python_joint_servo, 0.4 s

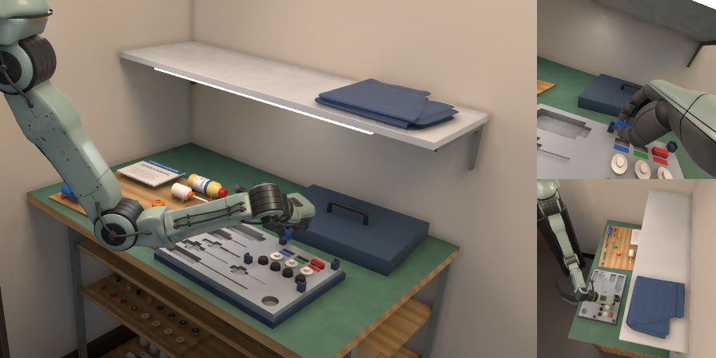R joints 11 24 88 51 -86 -36, 679 83 897, -1 43 -90, 76 59 27, 8, tips 19 41 148, 30 69 150, 8 68 149, -14 51 67. Torso joints 611. Base. Camera 467 -1253 1625, 11 91 -40, 99 -9 6
arm.servo_j([0.191, 0.422, 1.541, 0.883, -1.502, -0.621])
arm.gripper.move(0.008)
arm.move_thumb(0.019, 0.041, 0.148)
arm.move_index(0.030, 0.069, 0.150)
arm.move_middle(0.008, 0.068, 0.149)
arm.move_ring(-0.014, 0.051, 0.067)
torso.move(0.611)
base.move(0.000, 0.000, 0.000)

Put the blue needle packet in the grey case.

arm.servo_j([0.215, 0.464, 1.390, 0.933, -1.490, -0.761])
arm.gripper.move(0.000)
arm.move_thumb(0.020, 0.050, 0.146)
arm.move_index(0.030, 0.064, 0.148)
arm.move_middle(0.008, 0.064, 0.148)
arm.move_ring(-0.014, 0.051, 0.068)
